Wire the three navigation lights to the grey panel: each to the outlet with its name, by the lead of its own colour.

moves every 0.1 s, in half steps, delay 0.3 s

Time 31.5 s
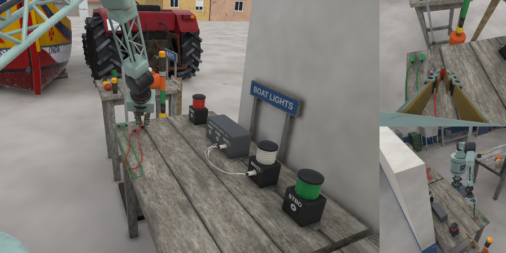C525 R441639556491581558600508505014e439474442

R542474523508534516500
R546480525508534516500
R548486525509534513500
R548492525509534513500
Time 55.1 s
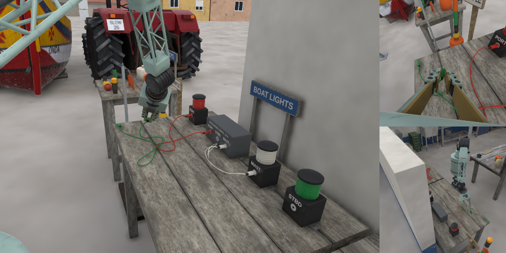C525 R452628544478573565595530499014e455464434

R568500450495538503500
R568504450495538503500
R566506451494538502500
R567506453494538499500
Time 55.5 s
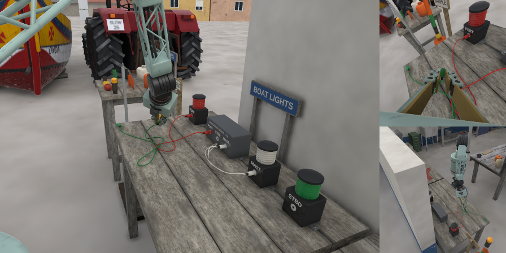C525 R468627533493573568589536470014e460458430

R570506453493540497500
R569508452493540497500
R570510453493540497500
R571512455493540497500
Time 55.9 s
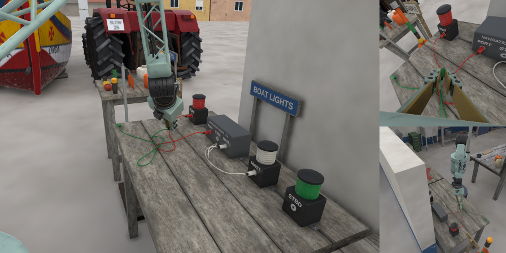C525 R480628524506575566579537450014e461455428

R573514458493540497500
R575518462493540497500
R580522473496540498500
R582524486498538497500
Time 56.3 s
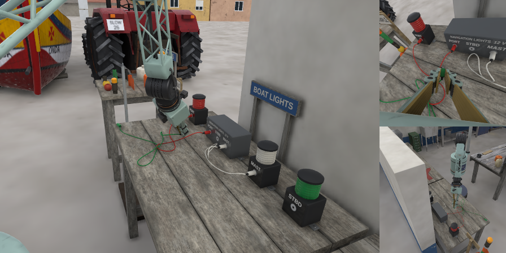C525 R497631513525578558560535428014e463454427

R577522507501528494500
R567516520504518495500
R551508522502510496500
R533504517503504498500
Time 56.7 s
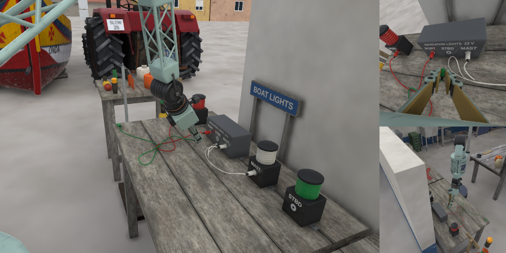C525 R511635509537579549542533415014e465457427

R517498511
R510500508
hold
hold
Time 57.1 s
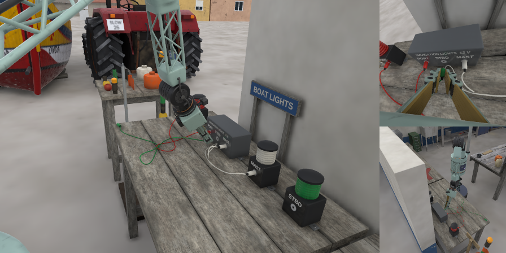C525 R521636512542577548537534414014e469462429

hold
hold
R500500500
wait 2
R506500501
R512500504500498500500
R515500504
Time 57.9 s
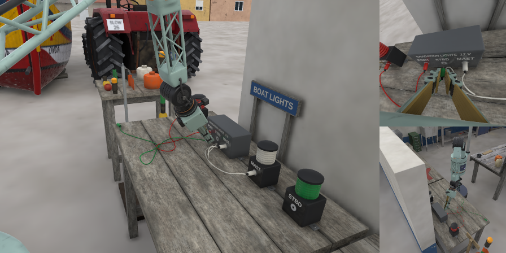C525 R521636513542577549537535414014e470463429

R516500506
R516498506
R516500506
R516500506
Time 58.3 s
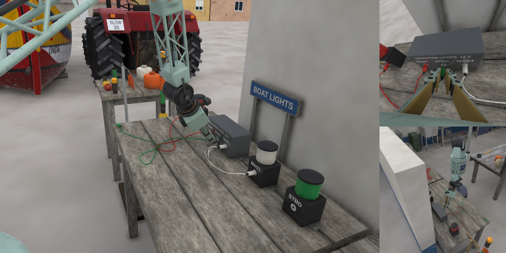C525 R524636514541577549538534414014e472463428

R520500508
R524500511
R525500512
R522500512502502496500
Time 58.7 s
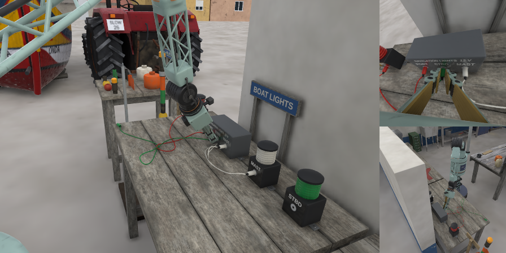C525 R526636515540577549538534414014e473464428

R517498508
hold
hold
R511500505
